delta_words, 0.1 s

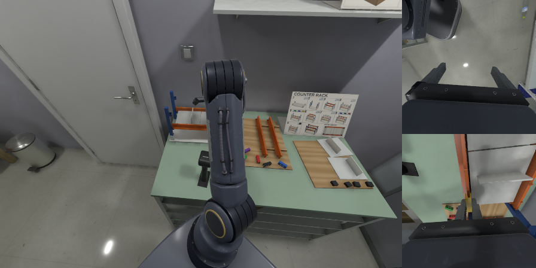R 89 578 595, 21 98 -2, 6 0 100, 12. L -396 490 -307, 0 100 0, -43 0 -91, 110. Base. Head -45 48. Camera 742, 0 75 67, 100 0 0

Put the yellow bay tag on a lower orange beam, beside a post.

R left 1 down 7 close 12 L right 0 E501500
